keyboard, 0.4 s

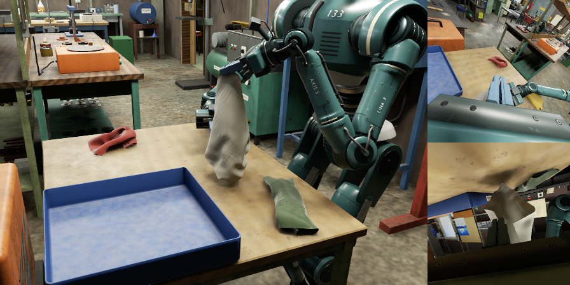R 13 414 1103, 10 21 -97, 100 0 10, 2. L 35 203 1028, -81 42 41, 38 -16 91, 2. Base. Camera 518, 1 37 93, 100 -2 0

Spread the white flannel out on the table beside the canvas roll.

R> r1 w1 z2 L> z2
